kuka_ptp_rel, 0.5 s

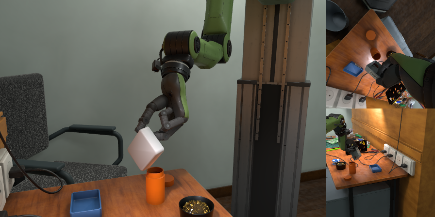R joints 14 -2 83 -63 -140, 604 -179 164, 83 -36 -42, -18 54 -82, 0, tips 16 39 124, 24 58 126, 6 51 125, -10 43 56. Torso joints 861. Camera 1073 99 323, -88 -44 -20, -45 90 0

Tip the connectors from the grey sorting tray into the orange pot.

PTP_REL {A1 -4.28, A2 -0.63, A3 2.78, A4 6.58, A5 -5.91}
GRIP(0.0)
